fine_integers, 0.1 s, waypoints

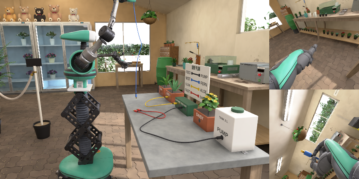R 483 6 1791, 29 92 27, 95 -30 1, 0, tips 17 36 108, 19 51 108, 7 45 62, -11 44 56, -22 42 50. L 438 455 1098, 31 -21 -93, -57 -82 0, 0, tips 65 -96 80, 22 -56 84, 5 -57 88, -12 -53 84, -29 -50 73. Base. Camera 219 -1733 1324, 14 97 -21, 99 -15 -2
48290,617,179105,-11873,-8797,-15841,0,1684,3634,10759,1916,5142,10824,682,4534,6219,-1060,4354,5564,-2200,4205,5027,43835,45458,109768,28431,-8815,5500,0,6454,-9608,7983,2239,-5616,8396,502,-5707,8847,-1201,-5316,8364,-2930,-4966,7253,0,0,0

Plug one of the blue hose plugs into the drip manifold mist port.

48089,769,179121,-11770,-8882,-15856,54,2052,6037,9010,2409,3129,9181,682,4491,6261,-1007,4318,5572,-2135,4161,5067,43745,45545,109755,28421,-8812,5516,0,6457,-9613,7975,2228,-5667,8413,500,-5668,8808,-1188,-5317,8358,-2954,-4891,7227,1221,-1756,314
